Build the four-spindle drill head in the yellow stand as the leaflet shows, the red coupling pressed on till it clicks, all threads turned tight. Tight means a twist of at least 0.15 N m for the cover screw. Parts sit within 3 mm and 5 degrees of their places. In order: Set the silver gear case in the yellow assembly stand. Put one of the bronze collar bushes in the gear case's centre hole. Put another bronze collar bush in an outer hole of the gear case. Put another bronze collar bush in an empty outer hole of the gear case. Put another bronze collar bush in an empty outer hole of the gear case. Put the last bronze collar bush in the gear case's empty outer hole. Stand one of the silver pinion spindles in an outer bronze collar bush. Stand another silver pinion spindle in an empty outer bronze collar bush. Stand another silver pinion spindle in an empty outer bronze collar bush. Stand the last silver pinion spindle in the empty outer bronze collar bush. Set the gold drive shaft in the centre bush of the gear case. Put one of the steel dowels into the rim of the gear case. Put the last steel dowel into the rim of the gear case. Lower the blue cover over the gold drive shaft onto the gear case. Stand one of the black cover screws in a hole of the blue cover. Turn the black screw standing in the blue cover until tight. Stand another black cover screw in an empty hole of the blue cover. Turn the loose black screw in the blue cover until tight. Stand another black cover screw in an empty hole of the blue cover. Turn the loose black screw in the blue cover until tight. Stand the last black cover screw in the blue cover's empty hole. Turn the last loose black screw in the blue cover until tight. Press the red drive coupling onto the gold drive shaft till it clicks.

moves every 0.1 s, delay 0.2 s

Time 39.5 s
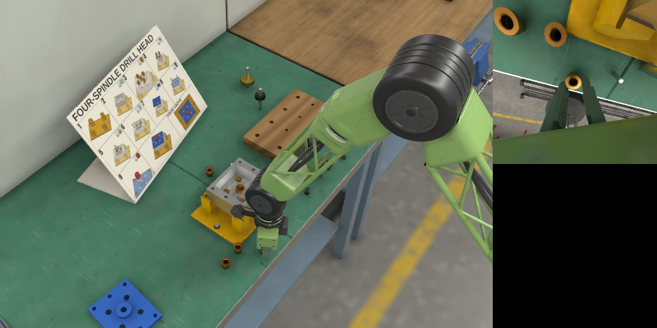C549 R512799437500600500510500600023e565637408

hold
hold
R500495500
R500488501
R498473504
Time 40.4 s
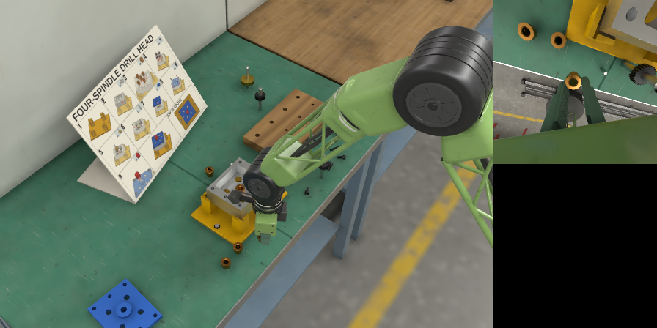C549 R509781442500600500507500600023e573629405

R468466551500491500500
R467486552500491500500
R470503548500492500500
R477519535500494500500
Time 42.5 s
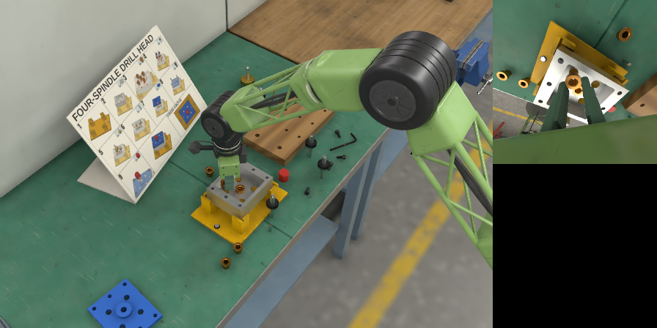C549 R488778474500600500488500599023e564645422

R500506500
R501505500
R501505500
R500505500
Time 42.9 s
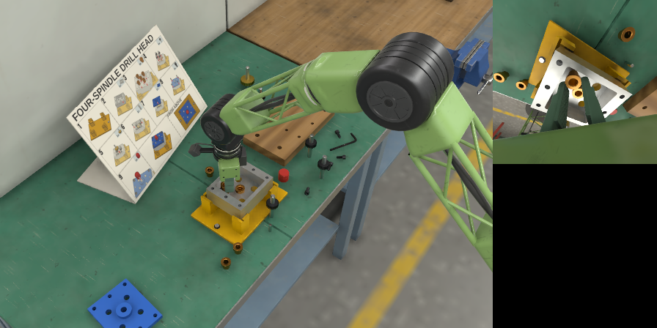C549 R488781474500600500488500599023e563646422

R499506500
R500505500
R500498500
hold
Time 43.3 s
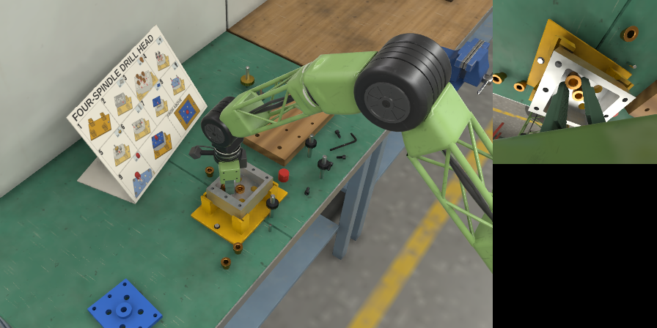C549 R488783474500600500488500599023e562647423

R500497500
hold
hold
hold
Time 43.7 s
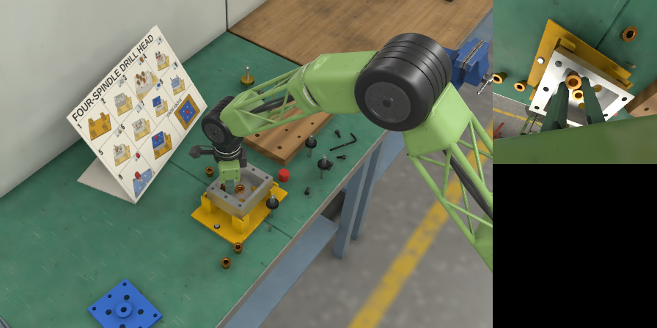C549 R488782474500600500488500599023e562647423

R500499500
R500496500
R500491500
R500488500
R500490500
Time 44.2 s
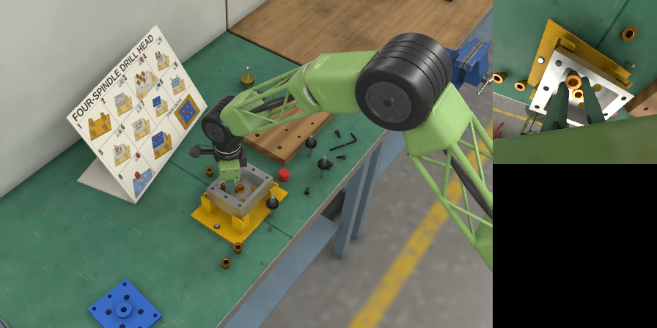C549 R488781474500600500488500599023e563646422

R500494500
hold
hold
hold
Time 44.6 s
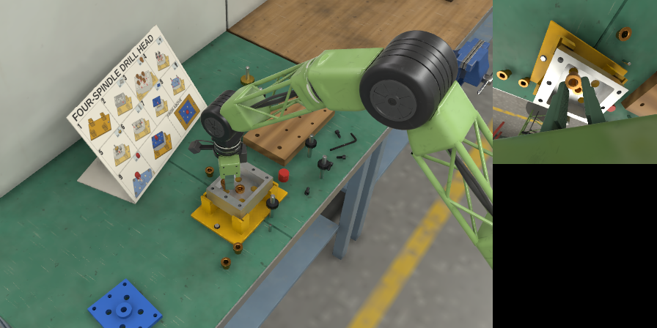C549 R488777474500600500488500599023e564644422

hold
hold
R500499500
hold
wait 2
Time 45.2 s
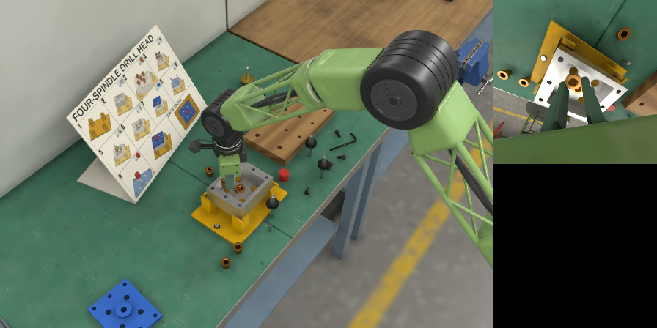C549 R488777474500600500488500599023e564644422

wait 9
R499500500500499501500
R499501500
R500502500
R500504500
R500505500
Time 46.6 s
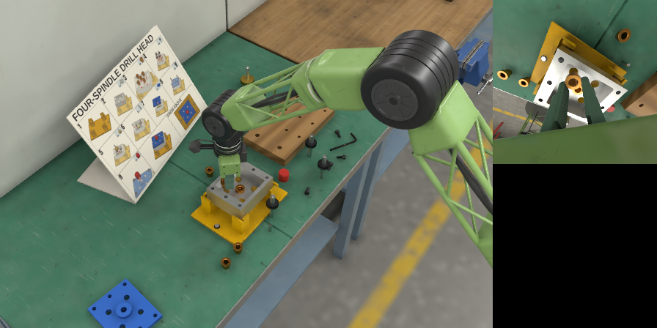C549 R488778474500600500487500599023e564644422

R500505499
R500505499
R500505500
R500506500
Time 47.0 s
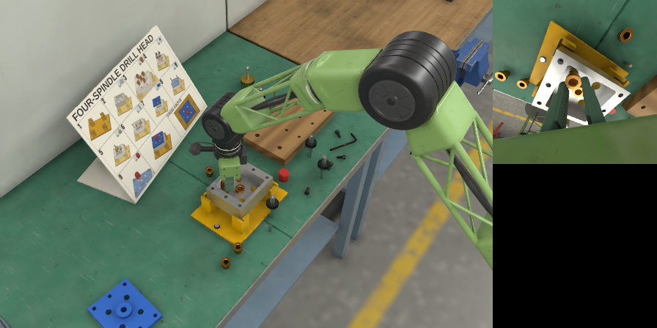C549 R488780473500600500487500599023e563645422

R501506500
R500505500
R500505500
R500505500
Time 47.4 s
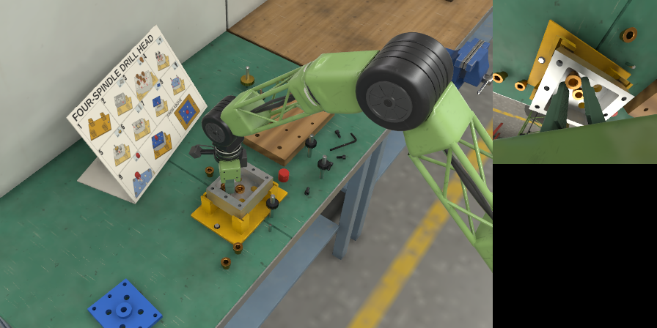C549 R488782474500600500487500599023e562646423

R500507500
R500506500
R500504500
R500504500
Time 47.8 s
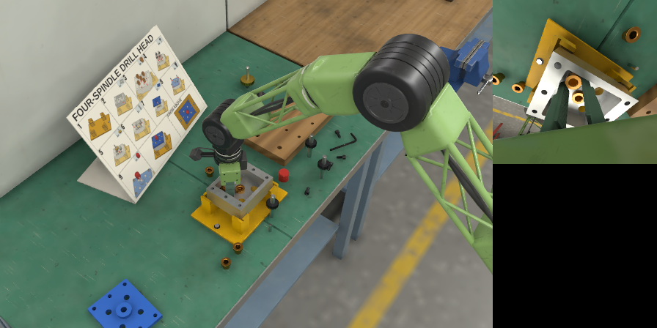C549 R488785474500600500487500599023e562647423

R500503500
R500501500
hold
R500501500500500500510
R500501500500500500504
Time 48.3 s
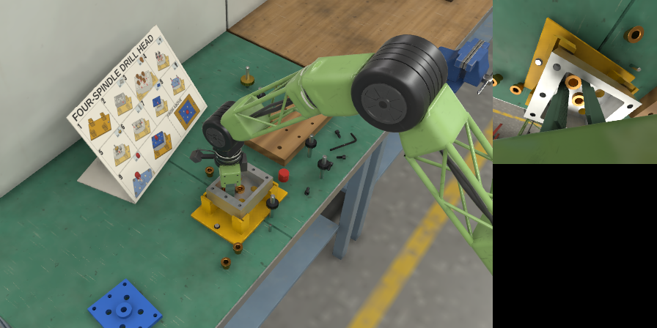C549 R488786473500600500487500599023e561648424

hold
R500500500
hold
hold
hold
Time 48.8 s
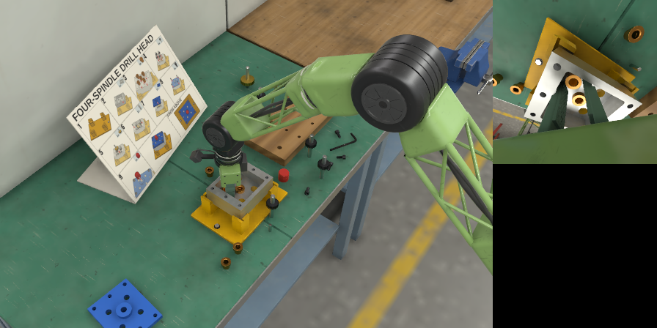C549 R488786473500600500487500599027e561648424

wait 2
R500496500
R500491500
R500479500
R500470500
R500470496
R499476491
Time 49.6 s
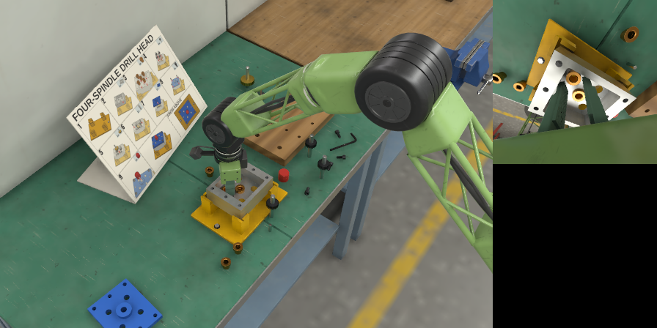C549 R488779474499600500487500599027e564644421

R498486479500499500500
R498495467500498500509
R497499455500498500500
R496500447500498500500
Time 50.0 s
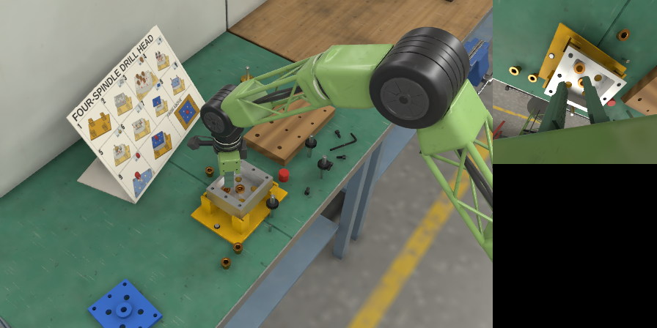C549 R488770467499600500486500599027e567639415

R496504443500498500500
R496509444500498500500
R496520450499498499500
R496528460499498500500
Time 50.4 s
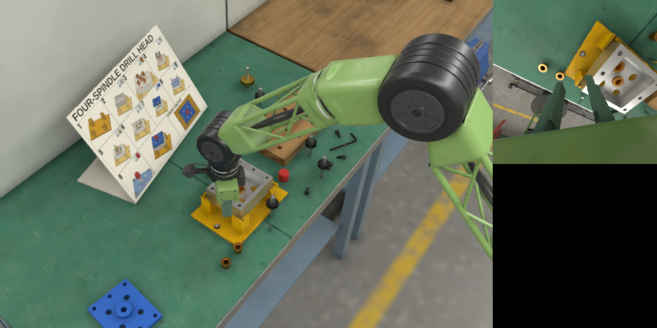C549 R486772443499600501483499599036e565634401

R497532474
R499528486
R500520495
R500510499
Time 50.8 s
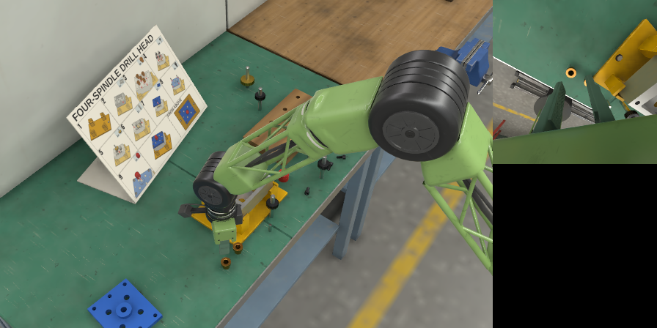C549 R485784428499600500481500598036e559638397

R500504500
R500502500
hold
hold
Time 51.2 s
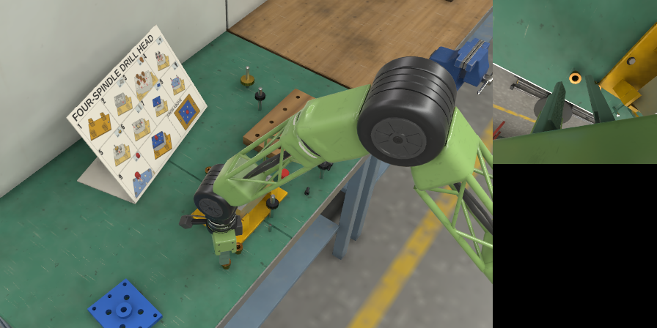C549 R485788427499600500481500598036e557639397

hold
R500502499
R499505499
R499511499
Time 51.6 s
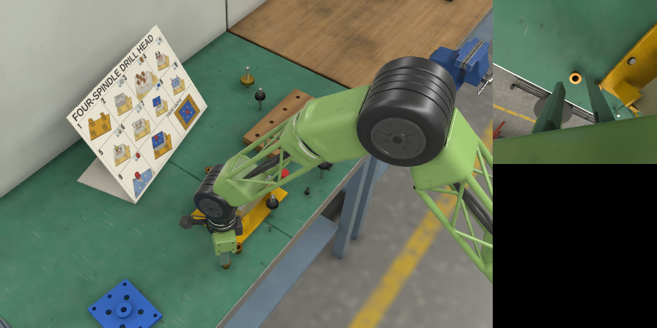C549 R485788427499600500481500598036e557639397

R500516500
R500519500
R500518500
R500513500
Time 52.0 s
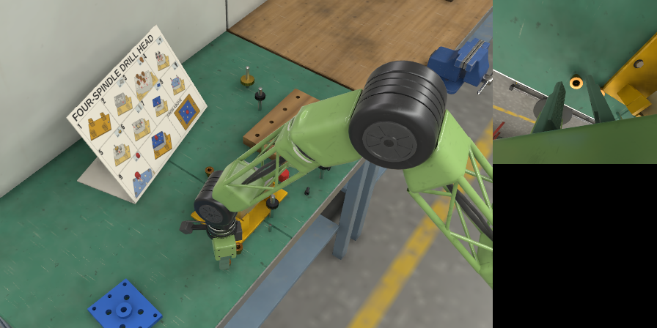C549 R485795427499600500481500598036e554642399

R500506500
R500502500
hold
R500500500500500499477
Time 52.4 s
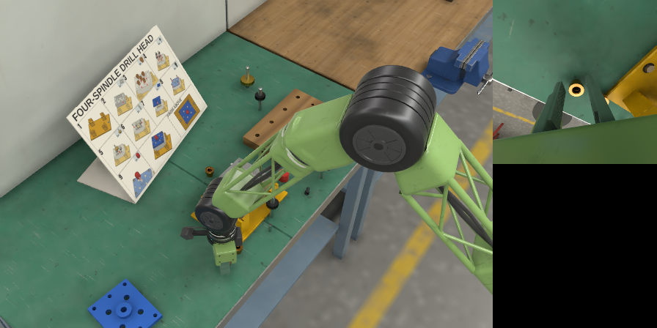C549 R485798427499600500481500598036e552644399

hold
hold
hold
hold
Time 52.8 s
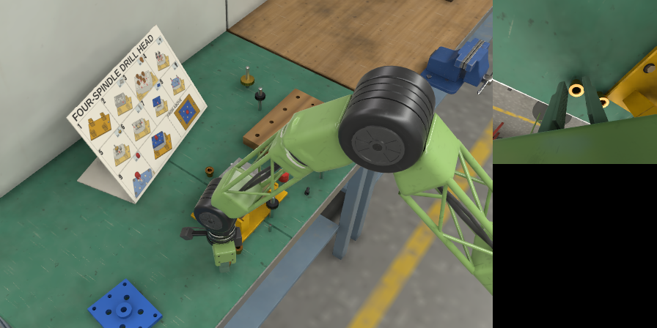C549 R485798427500600500481500598024e552645399

hold
hold
hold
R500496500
R500490500
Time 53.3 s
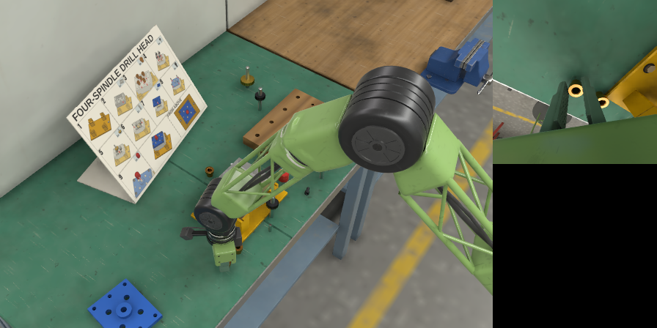C549 R485798427500600500481500598024e552645399

R501476503
R503463508
R508454520
R512451532500501500500
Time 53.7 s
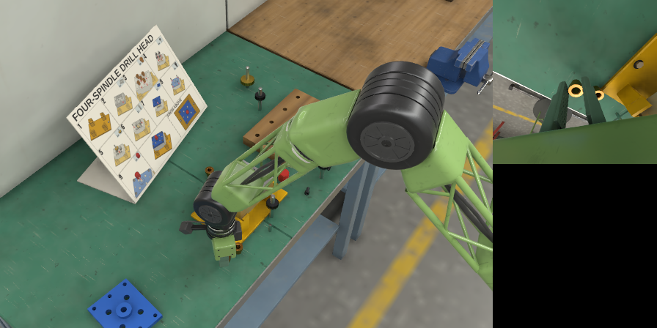C549 R485788428500600500481500598024e557639398

R517454545500502500500
R520462553500502500500
R521477557500502500500
R521491556500503500500
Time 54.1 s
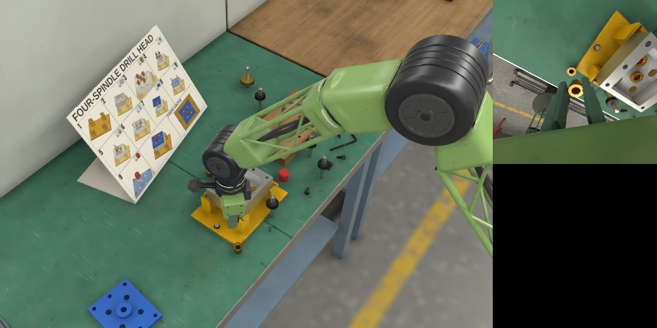C549 R491770444499600500483500598024e567633402

R519503552
R517512546501502500500
R512520533
R507525520
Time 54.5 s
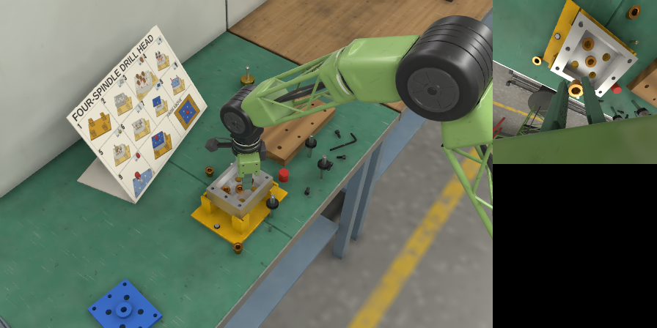C549 R500769470499600499486501599024e575634417

R503521508
R501512502
R500504500
hold
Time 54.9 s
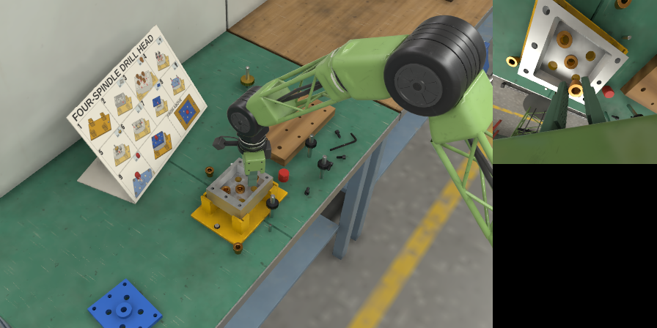C549 R502777475499600500487500599024e573638422

hold
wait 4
R500501500
R500501500500501499500
R500502500
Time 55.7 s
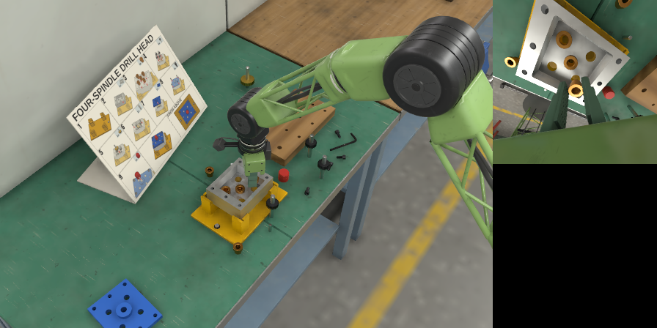C549 R502777475499600500487500599024e572638423

R500504500
R501505500
R500505500
R500504500
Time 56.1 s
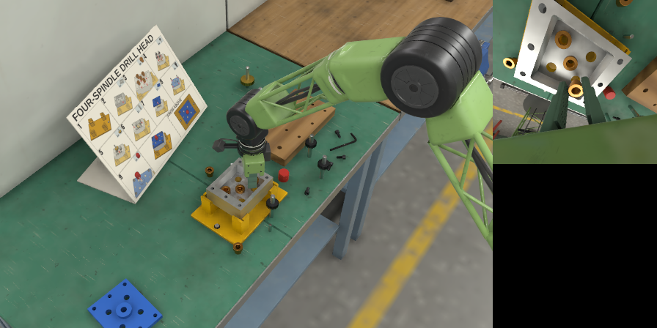C549 R502779475500600500488500599024e572639423

R500504500
R500504500
R500504500
R500505500
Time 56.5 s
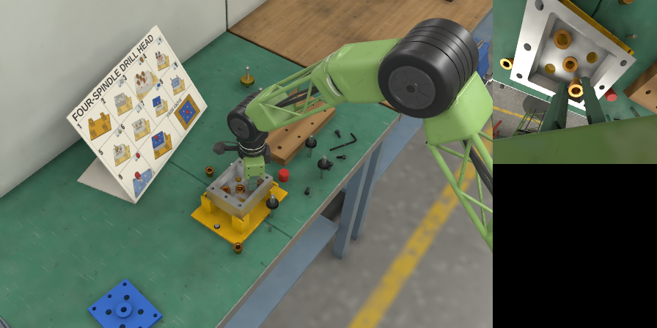C549 R502781475500600500488500599024e571640424

R500505500
R500505500
R500504500
R500504500
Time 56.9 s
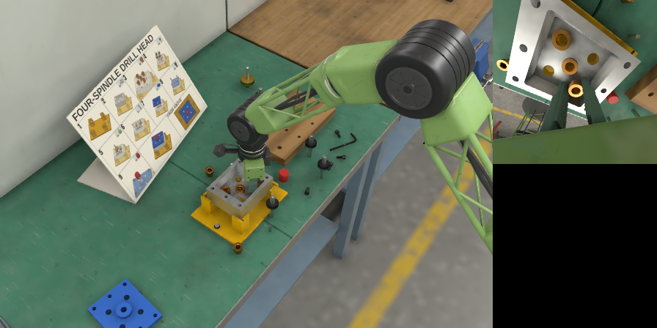C549 R502783475500600500488500599024e570641424

R500505500
R500505500
R500503500
R500502500
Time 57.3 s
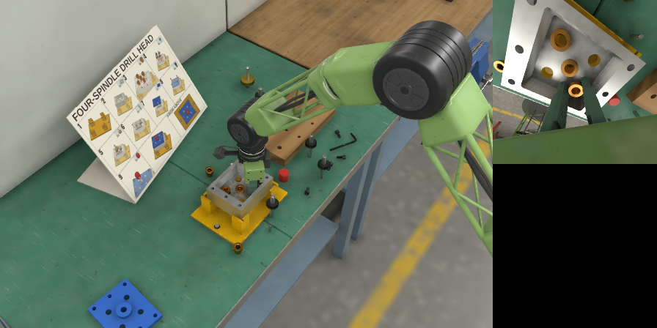C549 R502785475500600500488500599024e569642425

hold
R500500500500500500510
R500500500500500500503
hold
hold
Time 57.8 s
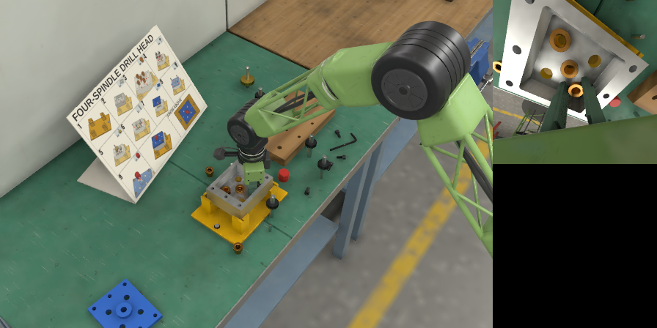C549 R502786475500600500488500599027e569642425

hold
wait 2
R500495500
R500488500
R500474499
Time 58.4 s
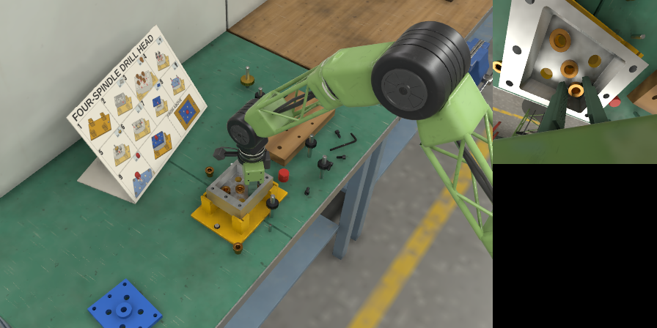C549 R502786475500600500488500599027e569642425

R500463498500502500500
R499460493500508500500
R497468487500516500509
R494481478500525500500
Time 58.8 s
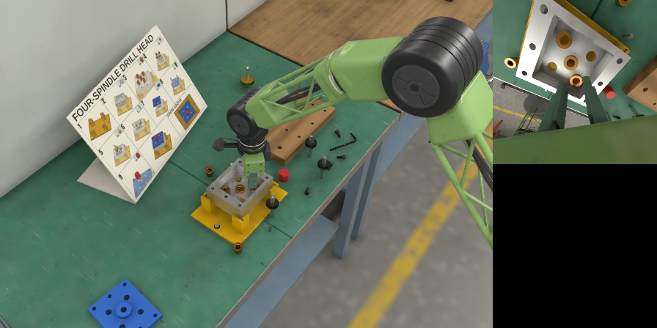C549 R502773475500600500491500600027e575635420

R494492471500532500500
R493499470500535500500
R493500470500535500500
R493501470499535500500
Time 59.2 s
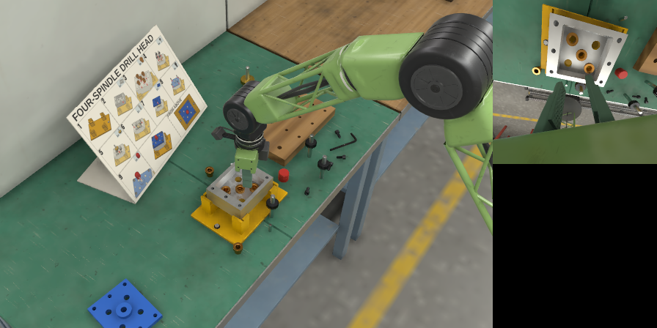C549 R500766464500600500531500595036e575631412

R494500470499535500500
R494503471500535500500
R493508470500535500500
R493517471500534500500
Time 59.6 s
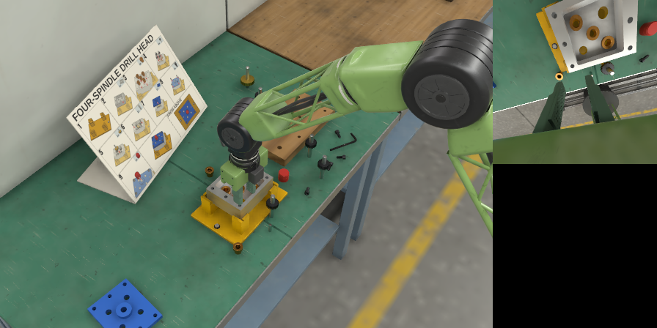C549 R497766451500600500576500565036e574629405

R494529473500532500500
R496538478500525500500
R497539486500516500500
R498532494499508500500
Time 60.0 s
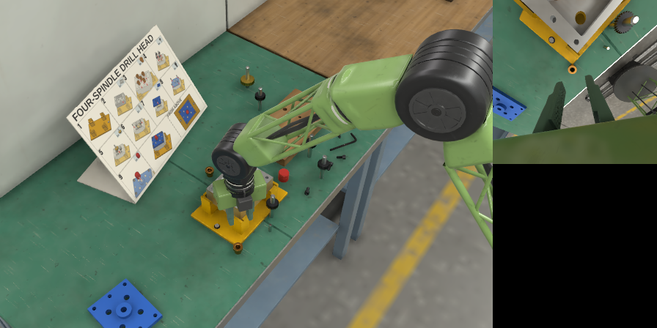C549 R495776439500600500598500521036e567632401

R499520498499503501500
R500509499
R501502500
hold
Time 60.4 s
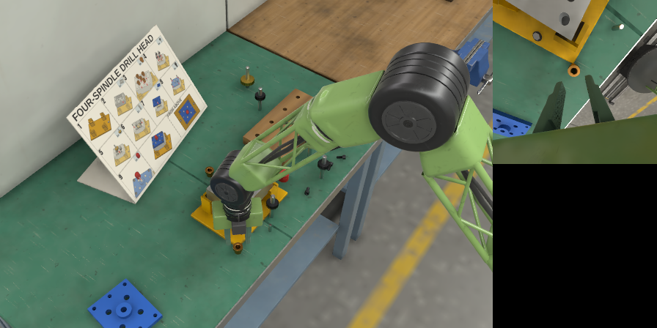C549 R494788436500600500599500510036e562637403

hold
hold
hold
R500502500
R499504500
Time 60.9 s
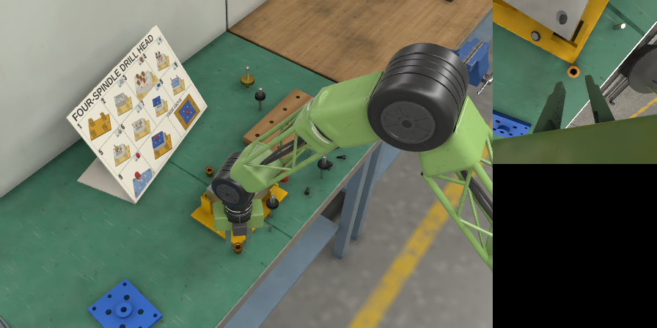C549 R494788436500600500599500510036e562637403

R499511500
R500517500
R500520500
R500518500
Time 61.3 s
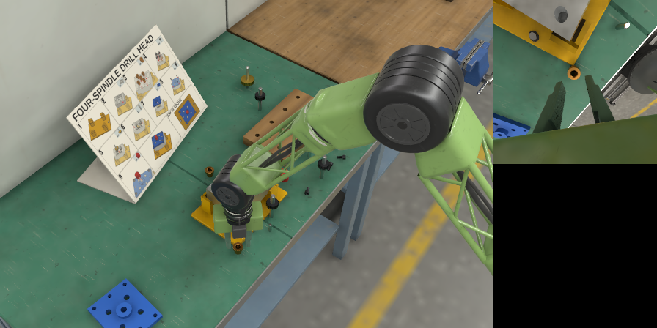C549 R494793436500600500599500510036e560639404

R500512500
R501507500
hold
hold
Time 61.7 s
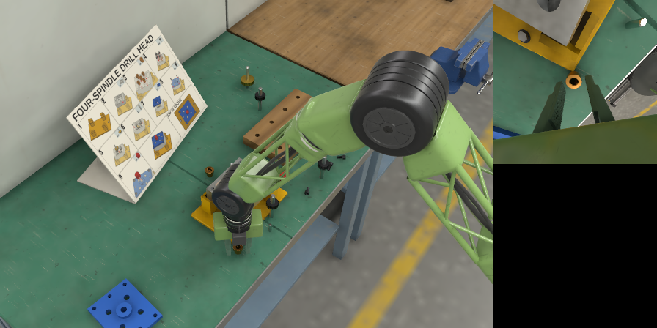C549 R494798436500600500599500510036e557643406

R500500500500500499477
hold
hold
hold
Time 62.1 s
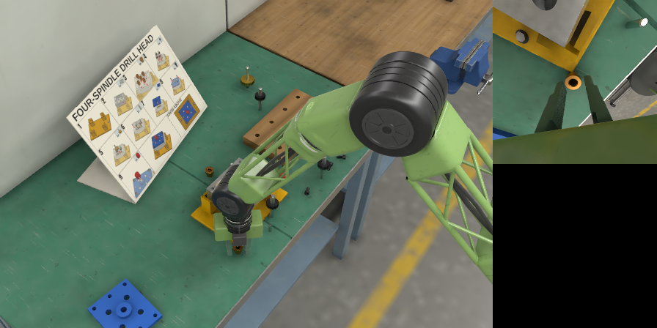C549 R494799436500600500599500510024e556643406

hold
hold
hold
hold
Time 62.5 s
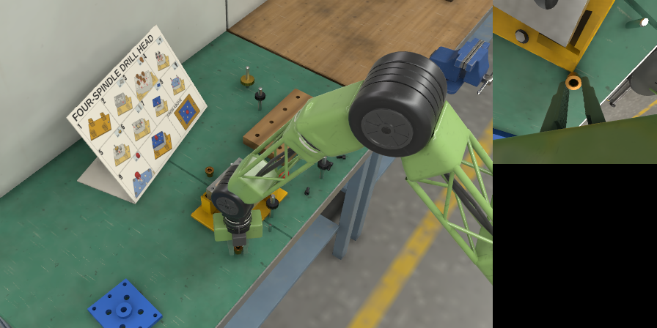C549 R494799436500600500599500510023e556643406

R500495500
R500488500
R500474500
R500460501
R500449506
